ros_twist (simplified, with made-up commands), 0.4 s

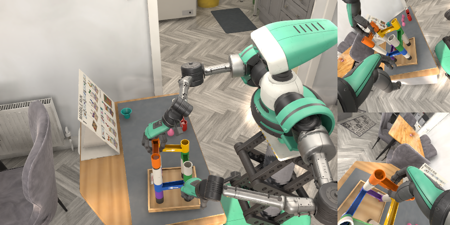R 566 61 993, 2 1 -100, 99 -14 1, 20, tips 15 28 124, 24 63 126, 6 63 125, -10 43 56, -22 41 51. L 454 284 935, 1 0 -100, -34 94 0, 46, tips 15 -16 124, 24 -77 125, 7 -77 125, -10 -40 66, -22 -39 60. Base. Camera 647 967 1942, -12 -76 -64, -98 19 -4

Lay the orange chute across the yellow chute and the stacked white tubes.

right_twist: {linear: {x: 0.000, y: 0.000, z: -0.026}, angular: {x: 0.00, y: 0.00, z: 0.00}}
right_gripper: {position: 0.005}
right_thumb: {thumb_x: 0.004, thumb_y: 0.000, thumb_z: -0.002}
right_index: {index_x: 0.000, index_y: 0.000, index_z: 0.000}
right_middle: {middle_x: 0.000, middle_y: 0.000, middle_z: 0.000}
right_ring: {ring_x: 0.000, ring_y: 0.000, ring_z: 0.000}
right_little: {little_x: 0.000, little_y: 0.000, little_z: 0.000}
left_twist: {linear: {x: 0.000, y: 0.000, z: 0.000}, angular: {x: 0.00, y: 0.00, z: 0.00}}
left_gripper: {position: 0.047}
left_thumb: {thumb_x: 0.000, thumb_y: 0.000, thumb_z: 0.000}
left_index: {index_x: 0.000, index_y: 0.000, index_z: 0.000}
left_middle: {middle_x: 0.000, middle_y: 0.000, middle_z: 0.000}
left_ring: {ring_x: 0.000, ring_y: 0.000, ring_z: 0.000}
left_little: {little_x: 0.000, little_y: 0.000, little_z: 0.000}
cmd_vel: {linear: {x: 0.000, y: 0.000}, angular: {z: 0.000}}
